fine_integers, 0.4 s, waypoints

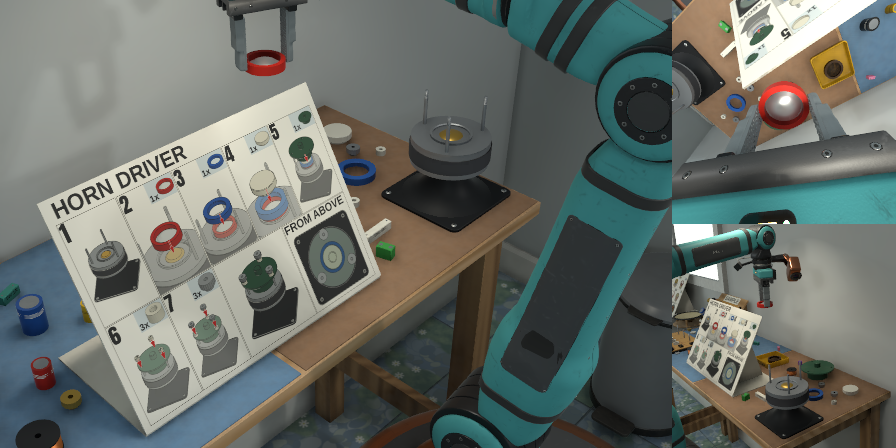R 449 108 305, 0 1 -100, 18 98 1, 57. Base. Camera -501 712 818, 65 -50 -58, -61 -79 0
44888,10805,30529,-2842,-31271,-201,5670,0,0,0

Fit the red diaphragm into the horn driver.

40967,-2560,30529,-357,-31408,-31,4608,-46,-79,0
